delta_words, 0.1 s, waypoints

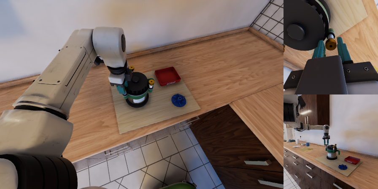R -85 402 279, 0 100 0, -18 0 -98, 32. Base. Head -14 59. Camera 600, 0 86 52, 100 0 0

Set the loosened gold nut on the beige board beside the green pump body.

R right 0 tipaway 0 close 32 B499500500 E500500
